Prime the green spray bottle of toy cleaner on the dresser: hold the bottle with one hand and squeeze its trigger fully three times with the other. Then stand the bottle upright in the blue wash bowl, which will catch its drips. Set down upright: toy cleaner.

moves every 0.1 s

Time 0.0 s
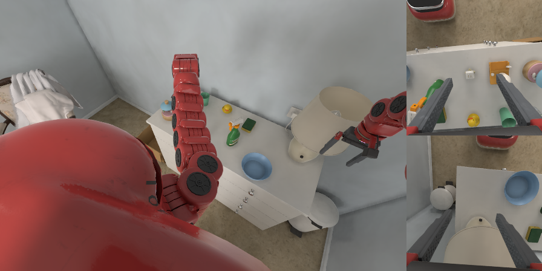C554 R622638323500600500417500556080e605566276 L484652393500600499417500556080e486589344

R499499499 L499499499
R495498503501502501500 L500503505502502502500
R490497509501506503500 L501510515506506505500
R481495517502512505500 L503519529511512510500
R473494525503518508500 L505527541516518515500
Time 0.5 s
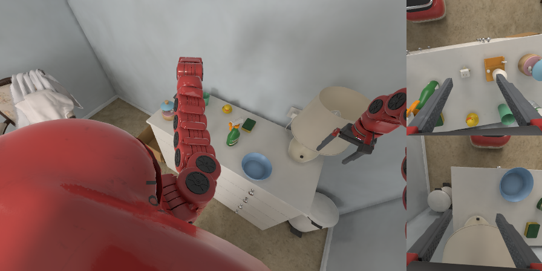C554 R618637327496600502422496562080e605566278 L485656399493600506422491562080e488593345

R466493531504522511500 L507530548520523519500
R462492534504524513500 L508532549523526521500
R462490534505525515500 L509529545524527521500
R463489533505524516500 L510525540525528522500
R464488531506523519500 L511521534525529522500
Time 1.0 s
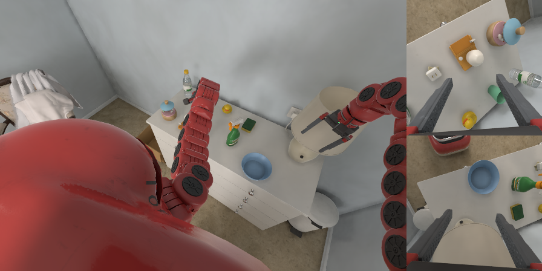C554 R603634341479597512450479584080e603569285 L488668418473587541457451576080e493611342

R465487528506522521500 L511518529525530522500
R467487525506520523500 L512515523524531521500
R468486522507518525500 L513511518525531520500
R471486518507516527500 L514509511524531519500
R474486513508515529500e520502481 L515507504524532519500
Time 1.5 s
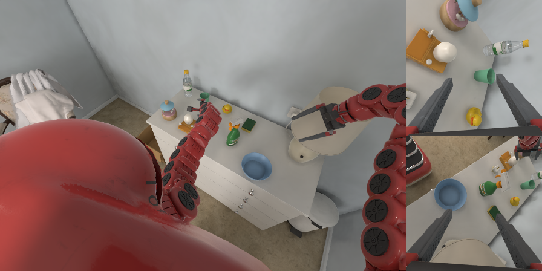C554 R590628351453584529485460591080e606578286 L493675427477560577506422562080e488632330

R477487508509514530500 L515503497523533518500
R482488503510515531500 L516501490522534518500
R486490498511515532500 L516500483520535518500
R488491496511515531500 L517498478519536519500
R490495495511515530500 L518497473517536520500
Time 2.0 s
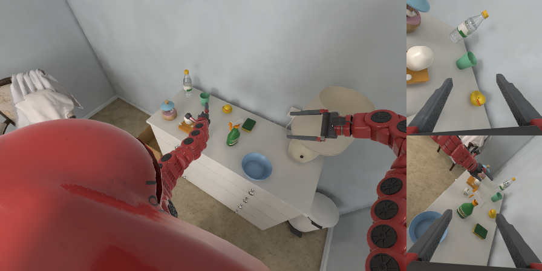C554 R583625353431553550523450584080e611591275 L500675423507531595550417524080e469644318

R492497494510516529500 L518497469515536521500
R493499493509516527500 L517496466513533521500
R494501492506516524500 L514497466512530521500
R494503492505516522500 L515497466512529521500
R493506492503517521500 L517497464512529523500
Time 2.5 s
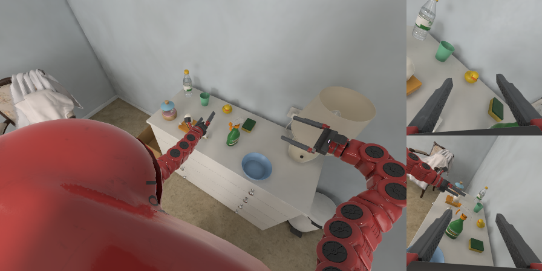C554 R581625351432522570558457570080e598618266 L507674409540522589574435482080e452646310

R493509492502518521500e440547498 L519495462513530525500e483501490
R491513490499519521500e439543497 L521495460514531526500e480500486
R491514488498519520500e439538494 L523496457515532528500
R489515486497519518500e440533491 L527495454517535528500
R489515484496518516500e444530486 L529491457517534525500
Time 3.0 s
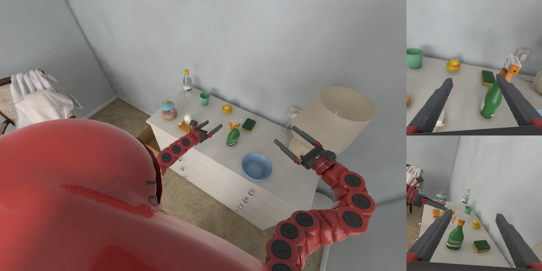C554 R578631346450507586584479550080e573636264 L516672393566525571575472441080e443645304

R489514484495516514500e452526483 L526493464515530521500
R491511485496513512500e461521483 L523494470513526517500
R493508487497510509500e470515485 L519495476511521512500
R495505490498508506500e478511488 L514496482508516509500
R497502493 L508497489
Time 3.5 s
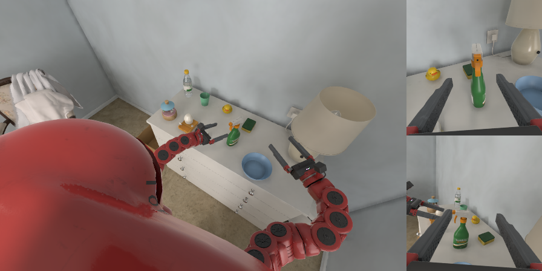C554 R575635341465506593593494536080e556644258 L524671383579530553556498417080e443644305

L504497494502505503500
hold
hold
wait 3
R500498498 L500498498
R500498497 L500497497
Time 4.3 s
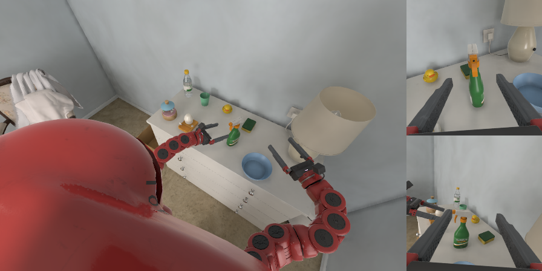C554 R575635340466506594594494535080e555645257 L525670382580531551554499416080e443644305

hold
R500498498 L500498498
hold
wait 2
L500499499
R500503499e501505500 L500503499e500504501
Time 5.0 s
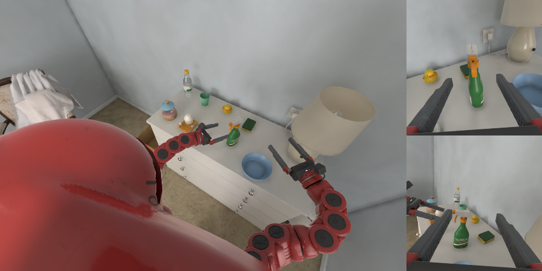C554 R575635340466506594594494535080e555645257 L525670382580531551554499416080e442643305

R500511499e501512500 L500511499e500512501
R500521499e500521500 L500521499e501521500
R500529499e500527499 L500529499e502529499
R500530498e500529499 L500530499e502530499
R500529498e500529499 L500528498e501529500
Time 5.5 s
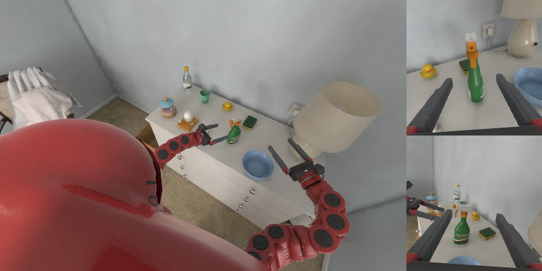C554 R575637340466506594594494535080e555645256 L525671382580531551554499416080e443645305

R500527498e500528500 L500526498e500527500
R500527499e501528500 L500526498e500527501
R500525499e501527501 L500525499e500527501
R500519499e501525502 L500520499e498523502
R500511499 Le498514502
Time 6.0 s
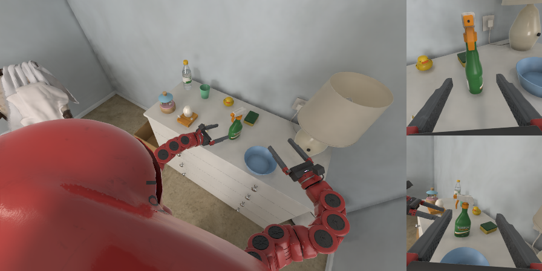C554 R575636340466506594594494535080e555645256 L525671382580531551554499416080e443644305

hold
hold
hold
L507503504500499500500
L516507510
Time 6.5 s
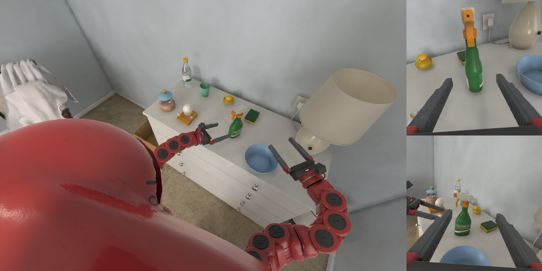C554 R575635340466506594594494535080e555644257 L525670382580531551554499416080e442643306

L529511519501498500500
L537514526501497500500
L542516529
L542516528500497501500
L537514525
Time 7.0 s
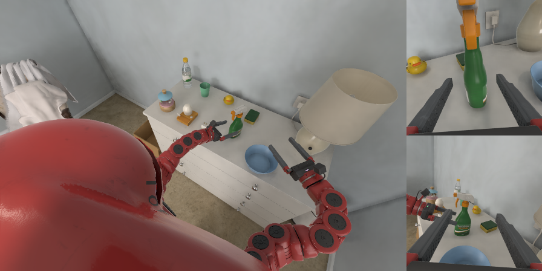C554 R575635340466506594594494535080e555644257 L540676392579530553556499417080e458648314

L531512520
L523509515
L516507510
L509503505
hold
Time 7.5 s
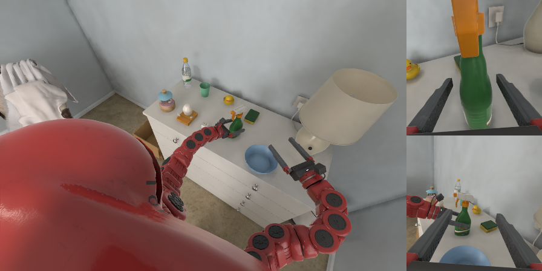C554 R575635340466506594594494535080e555644257 L549679399579530554557500418080e471650319

hold
hold
L500499500
hold
hold
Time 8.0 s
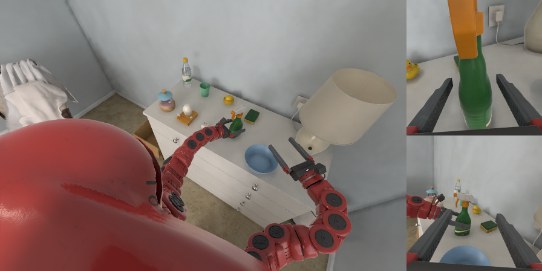C554 R575635340466506594594494535080e555644257 L550680399578531554557500418080e472650319

L500499499500500500460
L500499498500500500460
L500499499500500500460
hold
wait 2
L499498499500500500460
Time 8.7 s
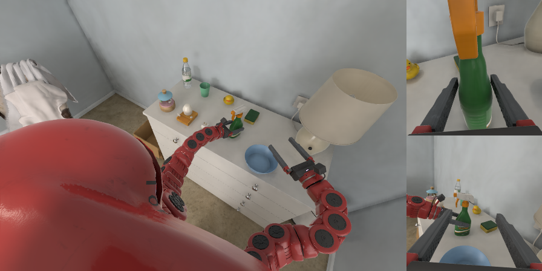C554 R575635340466506594594494535080e555644257 L550680399578531554557500418052e472650319

L499498499500500500460
L499498499500500500490
L499498499500500500490
L500495498500500500490
L500489498
L500478498
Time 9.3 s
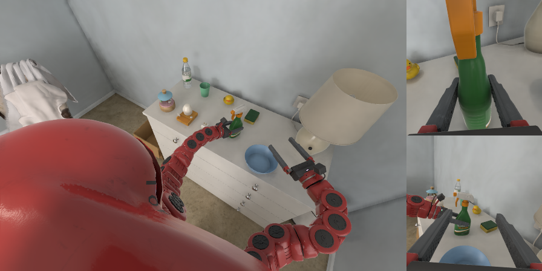C554 R575635340466506594594494535080e555644256 L550679398578531554557499418050e471649319

L501465498
L502457496501500500500
L504456494
L505462492
L506469492e495481503
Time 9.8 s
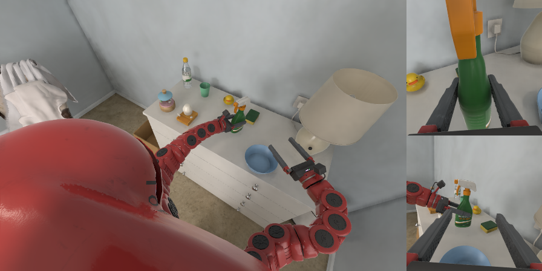C554 R575635340466505594594494535080e555644256 L551664397578531554557500418050e466638321

L505477494e499489502
L502487496e499498500
Le501499501
hold
L500497498
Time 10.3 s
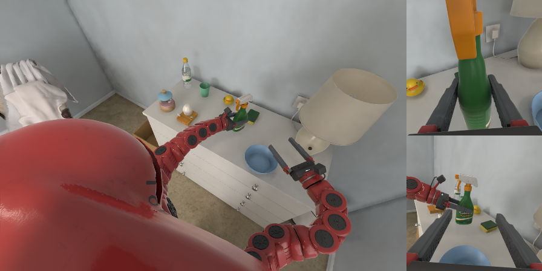C554 R575635340466506594594494535080e555645256 L552660396578531554557500418050e465635321

hold
hold
R499499498500501501500 L506501492500503500500e505509499
R499499498500502501500e498504496 L514504484500506500500e508515497
R499499498500504502500e496506494 L525505472500510500500
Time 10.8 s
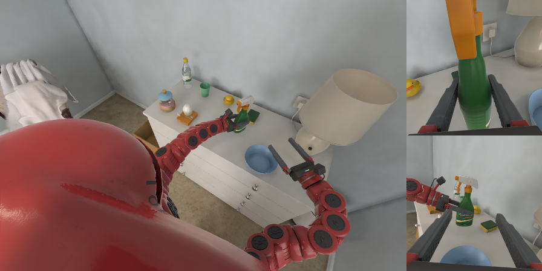C554 R574635340467506594594495534080e554645256 L554662393580532551554500416050e466637321

R499499499500505502500 L533502461500513500500
R500499499499506502500 L538498451500517500500
R499499498499506502500 L538494447500518500500
R498499498500506503500 L537491446500518499500
R498500499500506503500 L536490446500518499500
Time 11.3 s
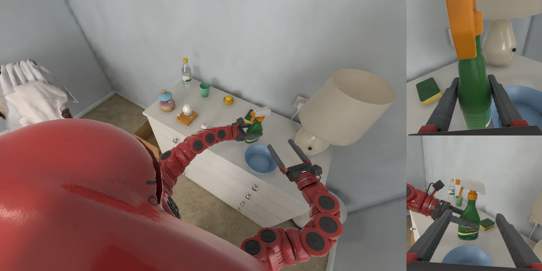C554 R574636340474505596597499526080e549646254 L569662374589532532534500406050e470640319

R498499505500506502500 L531490450500516499500
R496500513500505502500 L525490457500514499500
R493501526e495502509 L518492466500510500500
R491502537500503501500e499502514 L513494474500508500500
R491501543 L508496484
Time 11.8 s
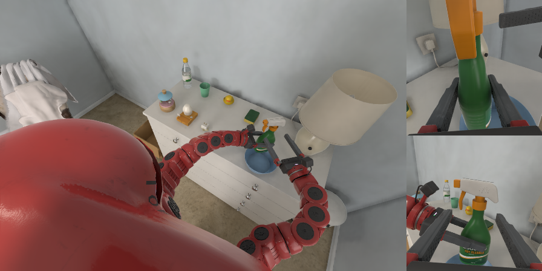C554 R572636349479505598598501521080e546647256 L579659359593532517518500402050e473640318

R490501543
R492500533
R494500523
R496499512
hold
